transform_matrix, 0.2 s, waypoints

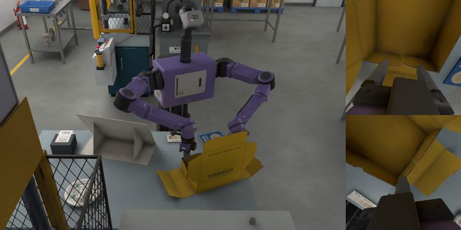R 424 -156 937, 0 1 -100, 67 -74 -1, 0. L 478 95 905, 0 1 -100, -100 3 0, 79. Base. Camera 1502 -722 2047, -75 34 -56, 40 92 1
right matrix: 0.744 0.669 0.003 0.424 0.669 -0.744 0.010 -0.156 0.009 -0.006 -1.000 0.937; gripper: 0.000
left matrix: -0.028 -1.000 0.004 0.478 -1.000 0.028 0.006 0.095 -0.006 -0.004 -1.000 0.905; gripper: 0.079
base: 0.000 0.000 0.000

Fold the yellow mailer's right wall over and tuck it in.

right matrix: 0.910 0.414 0.004 0.444 0.414 -0.910 0.001 -0.208 0.004 0.001 -1.000 0.929
left matrix: -0.030 -1.000 -0.005 0.481 -1.000 0.030 0.005 0.096 -0.005 0.005 -1.000 0.896; gripper: 0.080
